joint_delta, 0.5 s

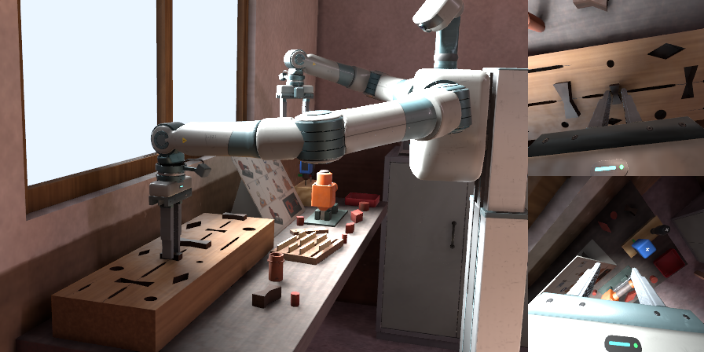R joints 101 75 -85 102 -84 105 -92, 515 -522 290, 0 0 -100, -87 -50 0, 73. L joints 81 50 -84 68 85 -87 8, 700 478 104, 0 0 -100, 16 99 0, 25. Torso joints 696. Base. Camera 303 1882 528, 13 -98 -17, -99 -14 2

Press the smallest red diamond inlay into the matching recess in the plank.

R495502498502498494500500 L515514509565502472565513 T505 B500500500
